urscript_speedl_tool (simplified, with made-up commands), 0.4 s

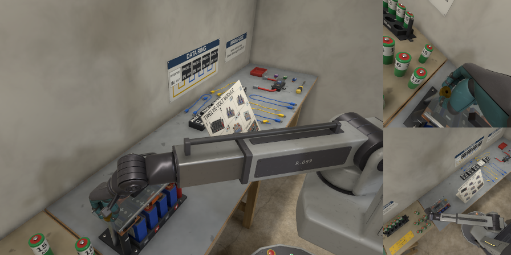R -244 610 463, 0 100 -1, -89 1 45, 20, tips 15 29 121, 24 64 122, 6 65 123, -8 29 64, -17 31 57. Base. Camera 762, 0 55 83, 100 0 0

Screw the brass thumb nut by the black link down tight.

speedl(in_tool([-0.004, 0.004, 0.000, -0.01, 0.00, 2.09]), a=5)
rq_move(240)
set_thumb([-0.002, -0.013, 0.008])
set_index([0.001, 0.008, 0.003])
set_middle([0.001, 0.009, 0.005])
set_ring([0.000, 0.000, 0.000])
set_little([0.001, 0.000, -0.003])
set_base([0.000, 0.000, 0.000])
